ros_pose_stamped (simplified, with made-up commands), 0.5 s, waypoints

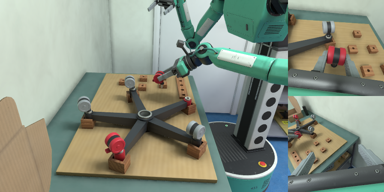R 487 -300 343, 75 49 -45, 57 -82 6, 110. L 596 180 141, 73 -39 -56, -47 -88 0, 41. Base. Camera 883 1048 537, -20 -85 -48, -97 23 1
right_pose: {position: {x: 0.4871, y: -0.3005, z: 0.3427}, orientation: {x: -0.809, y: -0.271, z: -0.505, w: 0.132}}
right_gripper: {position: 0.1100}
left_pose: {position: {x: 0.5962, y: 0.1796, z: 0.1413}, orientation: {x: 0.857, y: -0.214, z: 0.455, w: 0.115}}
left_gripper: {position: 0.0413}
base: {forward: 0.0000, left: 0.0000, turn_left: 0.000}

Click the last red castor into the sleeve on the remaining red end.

right_pose: {position: {x: 0.4871, y: -0.3003, z: 0.3426}, orientation: {x: -0.809, y: -0.270, z: -0.505, w: 0.132}}
left_pose: {position: {x: 0.5287, y: 0.2777, z: 0.1568}, orientation: {x: 0.841, y: -0.255, z: 0.457, w: 0.140}}
left_gripper: {position: 0.0303}
base: {forward: 0.0001, left: 0.0000, turn_left: 0.000}
